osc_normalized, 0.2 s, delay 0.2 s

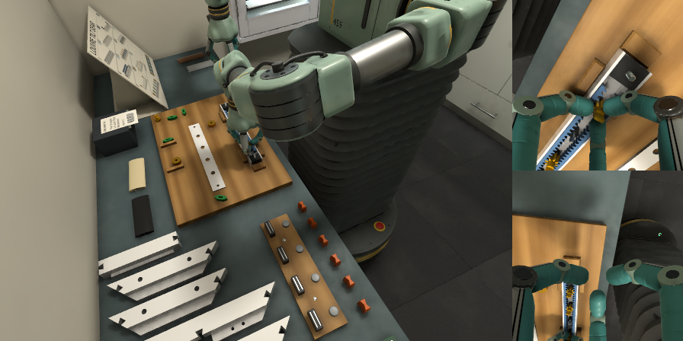R 340 -289 905, 0 0 -100, -91 42 0, 22, tips 0 -19 133, 16 9 133, -17 10 133. L 396 -1 802, -3 2 -100, 43 90 1, 13, tips 0 15 133, 12 -6 133, -13 -7 132. Base. Camera 558 547 1368, -20 -61 -77, -91 40 -8

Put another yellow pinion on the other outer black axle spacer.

[0.000, 0.000, 0.000, 0.000, 0.000, 0.000, 0.66, 0.000, 0.000, 0.000, 0.000, 0.000, 0.000, 0.000, 0.000, 0.000, 0.000, 0.000, 0.000, 0.000, 0.000, 0.000, 0.76, 0.000, 0.019, 0.003, 0.022, -0.013, 0.003, -0.022, -0.015, 0.004, 0.000, 0.000, 0.000]
